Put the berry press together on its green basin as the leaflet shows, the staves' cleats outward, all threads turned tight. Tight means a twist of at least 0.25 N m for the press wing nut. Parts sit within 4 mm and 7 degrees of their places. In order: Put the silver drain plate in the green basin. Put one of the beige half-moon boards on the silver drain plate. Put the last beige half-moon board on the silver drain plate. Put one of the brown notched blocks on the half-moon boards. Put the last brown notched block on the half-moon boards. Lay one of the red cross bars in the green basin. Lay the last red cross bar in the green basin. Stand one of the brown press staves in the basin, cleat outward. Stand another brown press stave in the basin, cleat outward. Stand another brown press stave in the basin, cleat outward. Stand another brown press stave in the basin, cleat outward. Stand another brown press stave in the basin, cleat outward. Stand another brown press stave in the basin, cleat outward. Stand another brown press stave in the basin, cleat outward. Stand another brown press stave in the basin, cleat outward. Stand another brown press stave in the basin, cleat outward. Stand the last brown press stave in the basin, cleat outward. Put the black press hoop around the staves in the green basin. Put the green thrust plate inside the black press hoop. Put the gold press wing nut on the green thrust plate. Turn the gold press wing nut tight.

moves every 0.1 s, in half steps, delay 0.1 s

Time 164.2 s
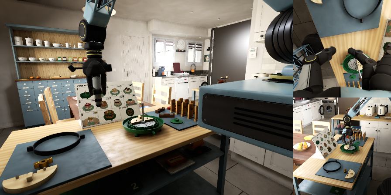C512 R446535405500600500475500597036t500469676i530625657m500529678r470624657e510389346

R418534386500572500500
R422550391499572502500e443554411
R426564397499574502500e439564414
R429576399500574500500
R432582405500572500500
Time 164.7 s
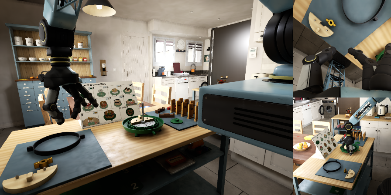C512 R426545376500600500539500592036t500469676i530625657m500529678r470624657e496400323

R438582413501568503500
R447570424501558503500
R458554439499548502500
R471536460499530502500
R484524478499516502500
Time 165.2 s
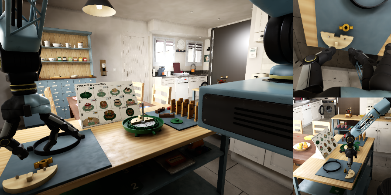C512 R411564355501600500582499558036t500469676i530625657m500529678r470624657e484419306

R491518486
R495516493
R497516496
R500516500
R500510500
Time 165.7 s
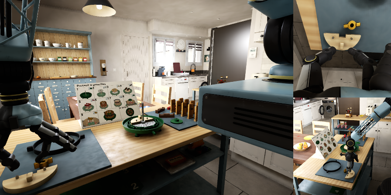C512 R408569351500600500586500552036t500469676i530625657m500529678r470624657e481424304

hold
hold
hold
hold
R499514502t500502500m500498500
R498530504t500505500m500495500
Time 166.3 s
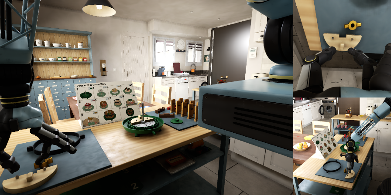C512 R408570351500600500586500552036t500469676i530625657m500529678r470624657e481425304

R500540504m500495500
R499536502t500505500m500495500
R500528500t500505500m500495500
R500518500t500505500m500495500
R501510503t500505500m500495500e497510494
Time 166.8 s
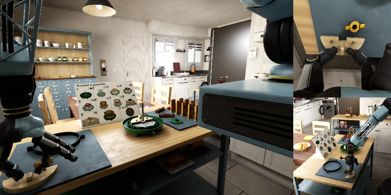C512 R407578352500600500586500552025t500475676i530625657m500522678r470624657e478430305

Rt500505500m500495500e499506493
Rt500505500m500495500
Rt500505500m500495500
Rt500505500m500499500
R501500498t500505498i500499501m500491497
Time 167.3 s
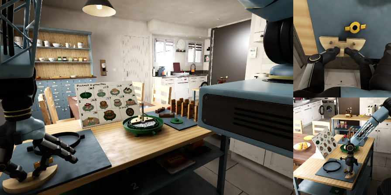C512 R407580352500600500586500552012t500481676i530625657m500516679r470624657e478431305

Rt500516492i500494505m500474487r500495505
Rt500526486i500493506m500459475r500493506
Rt500529484i500492506m500455471r500493506
R500496500i500492506r500492506
R501488503i500492506r500492506
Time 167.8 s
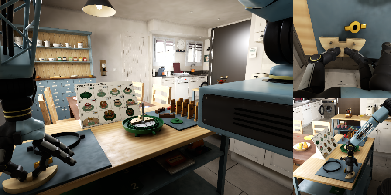C512 R407580352500600500586500552007t500484675i530617663m500514677r470618663e477431304

R503480504i500492505r500492506
R506474506i500492505r500492505
R509470509i500492505r500492505
R517458518i500492505
R529444531i500492505r500494503
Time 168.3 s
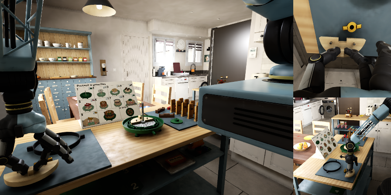C512 R409574353500600500586500552007t500484675i530605671m500514677r470606671e479427305

R542422545i500492504
R551404554r500496502
R556392561500502500500r500495502
R559388563i500498501
R560388566
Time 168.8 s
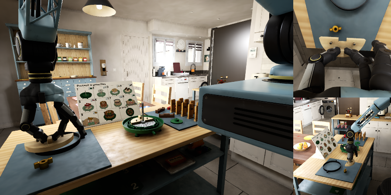C512 R420552366499600500586501551007t500484675i530596676m500514677r470598675e489411310

R562392567501502498500r500497501e558432519
R569404575e554438522
R577418581e551444532
R586438593e546452542
R592458601498502499500e539464550
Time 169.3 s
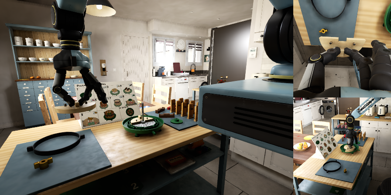C512 R438528384499600500586501550007t500484675i530595676m500514677r470594676e504392316

R593480602
R595492602501502498500
R597498603501502498500
R597498603
R596498605500502500500
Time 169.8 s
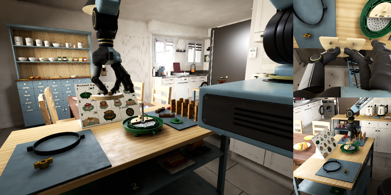C512 R462524410499600499587501549007t500484675i530595676m500514677r470594676e512385331

R597500603e511496560
R596500601
R593502602501502498500
R593516602
R588538594
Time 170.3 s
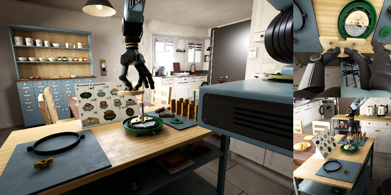C512 R487524437499600499588501548007t500484675i530595676m500514677r470594676e516384348

R568576572502502501500
R544608548
R522624523e457562568
R507622508503502499500
R500600500
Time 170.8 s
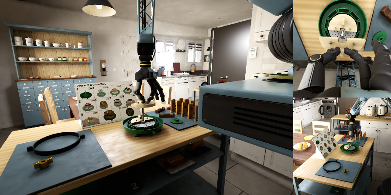C512 R500548451499600499588501547007t500484675i530595676m500514677r470594676e511395369

R499576497
R499548497
R497530496
R498518499
R500516500
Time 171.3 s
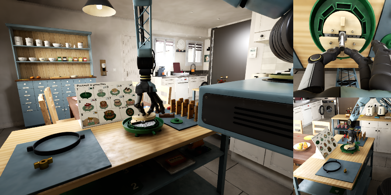C512 R500563451499600500589501546007t500484675i530595676m500514677r470594676e505404377

R500516500
R500516500
R500510500
hold
hold
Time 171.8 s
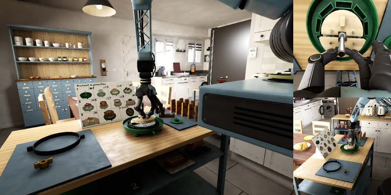C512 R500567451499600500589501546007t500484675i530595676m500514677r470594676e504406379

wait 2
R498500499
hold
R496502500
R496502500502502501500
R497506501
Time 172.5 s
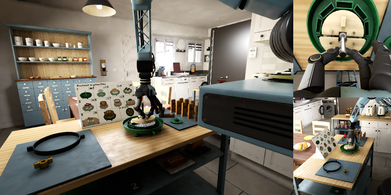C512 R499567451499600500589501546007t500484675i530595676m500514677r470594676e504407379

R500508500
R502508501
R500506500
R500504500
R500504500
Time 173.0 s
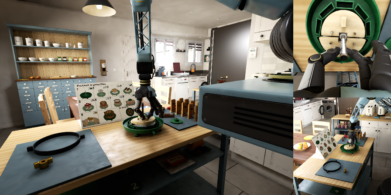C512 R499569451499600501589501546007t500484675i530595676m500514677r470594676e504408380

R501506503
R502508501
R500510500
R500512500
R500512500
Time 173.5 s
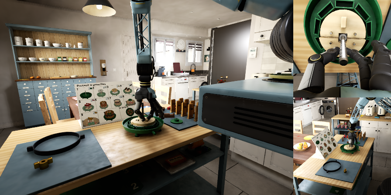C512 R499571451499600501589501546007t500484675i530595676m500514677r470594676e503409381

R500512500
R501508498
hold
hold
hold
Rt500521490m500465481
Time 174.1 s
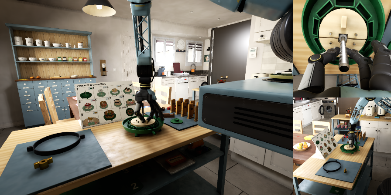C512 R499573451499600501589501546007t500484675i530595676m500514677r470594676e503410382

Rt500508497m500487495
R500498500t500499500m500500501
Rm500501500
hold
Rt500500499m500500499
Rt500498499m500502499
R502498501t500493500i500510495m500507500r500510495
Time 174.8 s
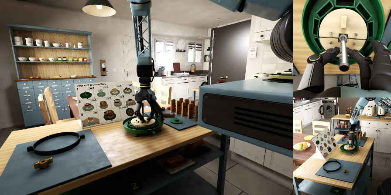C512 R499573451499600501589501546012t500481675i530595676m500517678r470594676e503410382

R502484501t500487500i500517491m500512500r500517491
R503468504500496500500t500486501i500517490m500513500r500517491
R506452510500476500500t500487501i500515490m500512500r500516489
R514448521498454499500t500488500i500512491m500511500r500514490
R529460543498430499500t500488500i500511491m500511500r500511491e544476528
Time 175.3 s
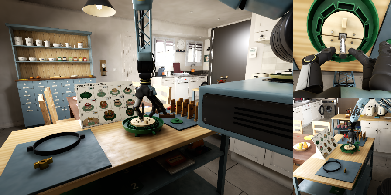C512 R500566452499600501584500555042t500466676i530615665m500532678r470615665e505406380

R542478561500414500500t500487500m500511500r500507494
R551494570500406500500t500487500i500504496m500512500r500503497
R551496575500406500500t500487500m500512500
R550500572500406500500t500488500m500512500
R548500571500406500500t500488500i500501499m500512500
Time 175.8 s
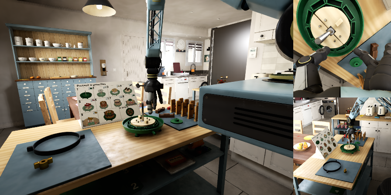C512 R511562468499600500521500598077t500449676i530624657m500549678r470624657e519403393

R550500572500406500500t500488500m500512500
R552500573500406500500t500487500m500512500
R552500573500406500500t500487500m500512500
R551500570500406500500t500487500m500511500e566516555
R551500570500406500500t500489500m500510500e567518553
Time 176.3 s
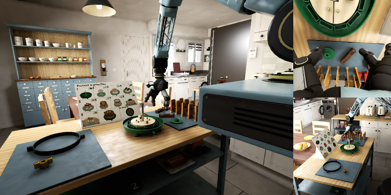C512 R524562486500600499441501581112t500431676i530624657m500567678r470624657e537405411

R549502569502406501500e569520553
R545516565502410501500
R538532552502418501500
R522538535500438500500
R511532517500460500500
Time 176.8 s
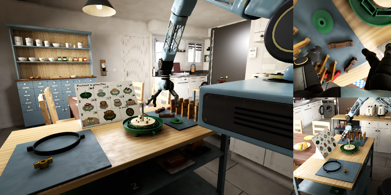C512 R535566502501600500401501515128t500423676i530624657m500575678r470624657e554412424

R503524506502480501500
R501520503
R502518501
R502516501500502500500
R500510500
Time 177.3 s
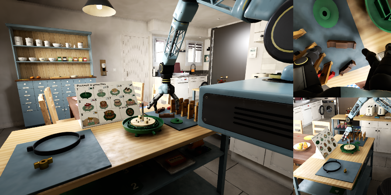C512 R536572504500600500400500502129t500423676i530624657m500575678r470624657e557417429

R500504500
hold
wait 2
R502516496t500505500m500497500
R503532495t500506500m500496500
R503542495m500496500
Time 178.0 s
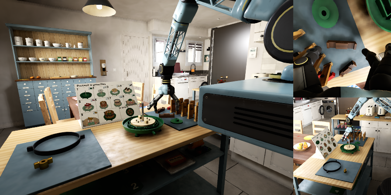C512 R536574504500600500400500503128t500423676i530625657m500574678r470624657e557418430

R501538498m500495500
R501528498t500502500m500495500
R501522498t500502500m500495500
Rt500503500m500495500
Rt500503500m500495500
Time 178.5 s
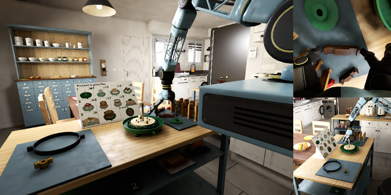C512 R537583503500600500400500503115t500429676i530624657m500567678r470624657e556423433

Rt500503500m500495500
R500500500t500504500m500495500
Rt500504500m500495500
Rt500505501i500499501m500491501r500500501
Rt500518501i500496504m500470498r500495504
R500498500t500532499i500493506m500451492r500493506
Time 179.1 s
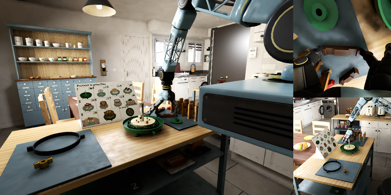C512 R537583503500600500400500503106t500432676i530624657m500561678r470624657e556424433

R499490497t500537498i500492506m500447489r500492506
R497480496t500539496i500492506m500446487r500492506
R495472493500502500500i500492506m500445487r500492506
R489468487500508500500i500492505r500492505
R479458475500522500500i500492505r500492505
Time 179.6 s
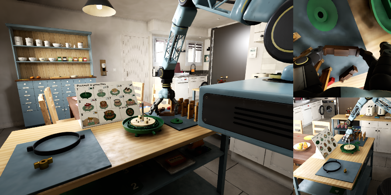C512 R536579502500600500400500504103t500434676i530613666m500560678r470612666e556421431

R466442462500538500500i500492505r500492505
R448428441500558500500i500492505r500492505
R434426424500570500500i500492505r500492505e430434418
R421448410500574500500i500491504r500491504e421446415
R416476403500574500500e418466420
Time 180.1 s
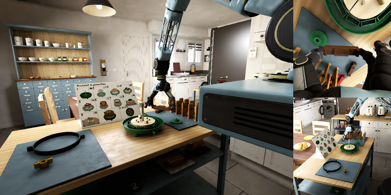C512 R524563488500600501412499547103t500434676i530601674m500560678r470600674e546408418

R418500407498570499500e418482429
R423508414498564499500e423490436
R439510431500550500500e440496450
R458510451500534500500e458500464
R477510472499518502500e476502481
